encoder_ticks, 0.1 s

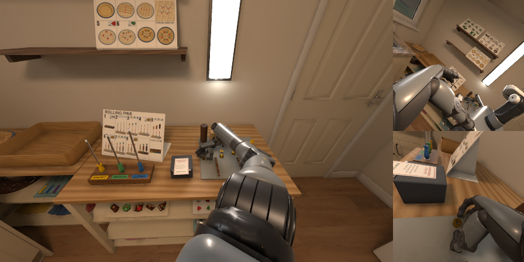R joints -7 60 19 54 98 -70 -45, 353 -677 9, -5 34 -94, 100 -1 -6, 19, tips 17 22 107, 26 71 109, 6 44 75, -13 40 67. L joints 16 59 68 114 -39 102 -105, 169 295 632, -27 -93 -24, -96 28 -1, 96, tips 17 13 122, 29 -106 123, 6 -107 125, -18 -107 121. Torso joints 669. Base. Head -62 34. Camera 92 -78 663, 39 -73 -56, -88 -47 0
1963,2735,2265,2660,3164,1254,1537,19,17,22,107,26,71,109,6,44,75,-13,40,67,2233,2724,2820,3347,1610,3210,856,96,17,13,122,29,-106,123,6,-107,125,-18,-107,121,669,0,0,2048,1342,2435

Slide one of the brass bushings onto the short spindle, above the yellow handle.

1965,2735,2265,2658,3164,1253,1536,14,17,27,107,26,66,109,6,44,75,-13,40,67,2233,2725,2820,3347,1610,3210,856,96,17,13,122,29,-106,123,6,-107,125,-18,-107,121,669,0,0,2048,1344,2435
